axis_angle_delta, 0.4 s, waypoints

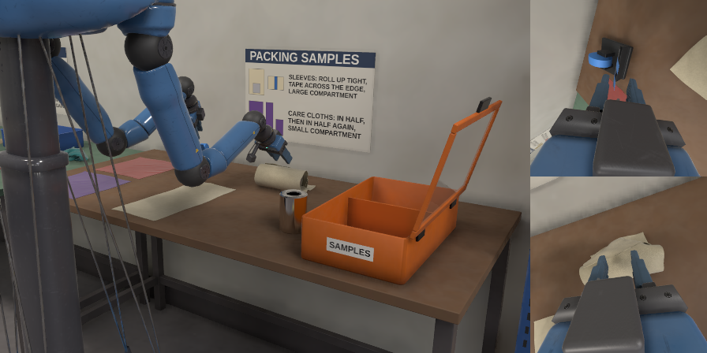R 695 -220 120, 74 -3 -67, -9 -99 -5, 43. L 655 136 179, 53 21 -82, -76 -30 -57, 34. Base. Camera -868 -1178 560, 80 53 -27, 55 -83 0

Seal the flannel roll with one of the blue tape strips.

right position: 0.3 -0.1 0.4; rotation: 0.49 0.33 -0.81 19.6; gripper: 3.0
left position: 0.6 0.4 -0.8; rotation: -0.34 0.48 -0.81 0.6; gripper: 2.9
base: 0.0 0.0 0.0
